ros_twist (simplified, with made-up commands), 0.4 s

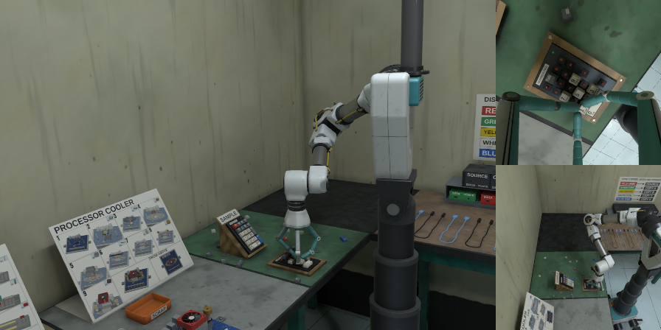R 321 -80 13, 0 0 -100, -98 19 0, 9, tips 0 -4 166, 13 6 168, -13 6 168. Base. Camera -156 1266 724, 42 -88 -24, -91 -42 -6

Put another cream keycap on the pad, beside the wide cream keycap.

twist: {linear: {x: -0.002, y: -0.001, z: -0.013}, angular: {x: 0.00, y: 0.00, z: 0.00}}
gripper: {position: 0.000}
thumb: {thumb_x: 0.000, thumb_y: 0.000, thumb_z: 0.000}
index: {index_x: 0.000, index_y: 0.000, index_z: 0.000}
middle: {middle_x: 0.000, middle_y: 0.000, middle_z: 0.000}
cmd_vel: {linear: {x: 0.000, y: 0.000}, angular: {z: 0.000}}
